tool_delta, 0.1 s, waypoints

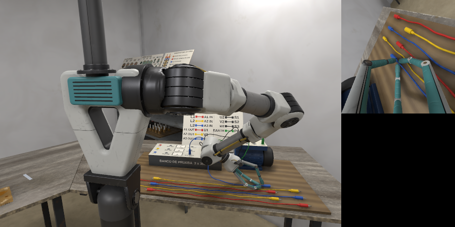R 400 538 857, 77 63 -11, -62 78 9, 9, tips 0 -14 199, 8 4 198, -9 4 198. Base. Camera 1461, -1 21 98, 100 3 0

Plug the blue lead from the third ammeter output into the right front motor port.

R500501502500500500495t500505500i498500501m502500501 B500499500
